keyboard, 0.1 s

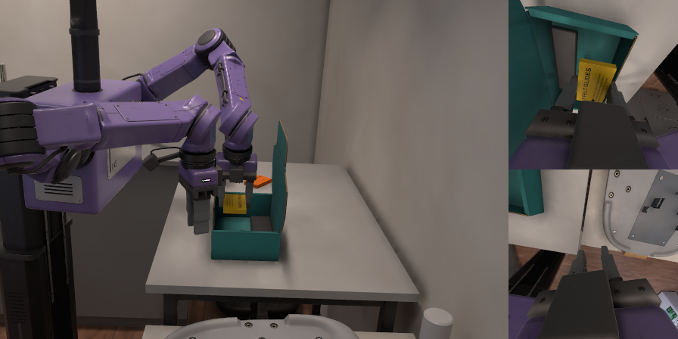R -87 436 909, 2 100 -1, 41 -2 -91, 30. L -21 484 1149, -1 98 19, -100 0 -5, 55. Base. Camera 603, 2 33 94, 100 -6 0

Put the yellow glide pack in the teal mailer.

L> s1 x3
